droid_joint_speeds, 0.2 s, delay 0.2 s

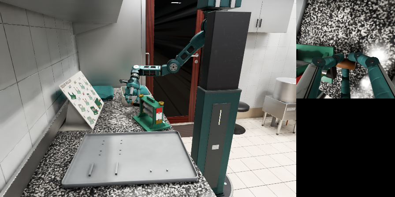R joints -75 34 55 65 -89 81, 54 524 933, -39 21 -90, 90 -14 -42, 21, tips 0 -13 153, 13 8 154, -24 14 154. Torso joints 777. Base. Camera -1096 597 1358, 93 -15 -33, -16 -99 1

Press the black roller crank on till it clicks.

[-0.05, -0.06, 0.10, 0.00, 0.03, 0.06, 0.96, 0.000, 0.000, 0.000, 0.000, 0.000, 0.000, 0.000, 0.000, 0.000, 0.000, 0.000, 0.000, 0.00]
